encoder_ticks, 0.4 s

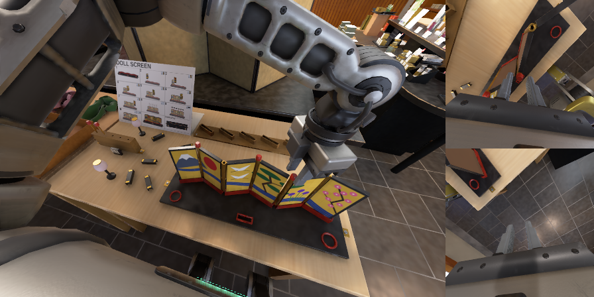R joints 131 78 -121 100 -81 98 -45, 390 -430 262, 0 0 -100, 91 -42 0, 24. L joints 119 -4 -110 95 -61 69 21, 339 -88 216, -1 0 -100, -92 -39 1, 29. Torso joints 393. Base. Head 16 48. Camera 116 22 505, 64 18 -74, 28 -96 0
3538,2935,666,3184,1130,3158,1532,24,3398,2001,797,3124,1359,2828,2281,29,393,0,0,2048,2230,2594

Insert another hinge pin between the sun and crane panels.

3538,2935,666,3184,1130,3158,1533,25,3439,2121,816,3204,1371,2868,2244,29,393,0,0,2048,2229,2593
